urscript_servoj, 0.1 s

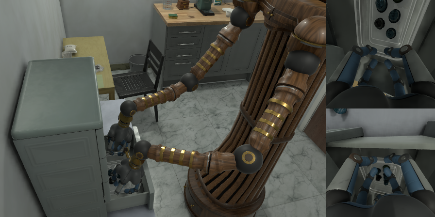R joints -12 35 -14 62 5 -80 -107, 823 14 831, 27 7 -96, -64 76 -13, 35, tips 0 -27 179, 27 0 178, 0 27 179, -27 0 179. L joints 44 53 -89 75 45 -63 87, 826 247 832, 34 -7 -94, -60 -78 -16, 36, tips 0 27 179, 27 0 179, 0 -28 179, -31 0 179. Torso joints 473. Camera 894 948 1909, -25 -73 -64, -96 27 7
servoj([-0.2109, 0.6093, -0.2390, 1.0749, 0.0841, -1.3878, -1.8607]) # right
rq_move(210) # right
set_thumb([0.000, -0.027, 0.179]) # right
set_index([0.027, 0.000, 0.178]) # right
set_middle([0.000, 0.027, 0.179]) # right
set_ring([-0.027, 0.000, 0.179]) # right
servoj([0.7628, 0.9304, -1.5505, 1.3052, 0.7933, -1.1018, 1.5187]) # left
rq_move(208) # left
set_thumb([0.000, 0.027, 0.179]) # left
set_index([0.027, 0.000, 0.179]) # left
set_middle([0.000, -0.028, 0.179]) # left
set_ring([-0.031, 0.000, 0.179]) # left
set_torso([0.473])

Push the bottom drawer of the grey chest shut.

servoj([-0.2064, 0.5950, -0.2403, 1.1873, 0.0811, -1.4895, -1.8544]) # right
rq_move(209) # right
set_thumb([0.000, -0.028, 0.179]) # right
set_middle([0.000, 0.028, 0.178]) # right
servoj([0.8088, 0.9572, -1.5543, 1.4191, 0.8004, -1.1770, 1.5568]) # left
rq_move(209) # left
set_index([0.028, 0.000, 0.179]) # left
set_ring([-0.028, 0.000, 0.179]) # left
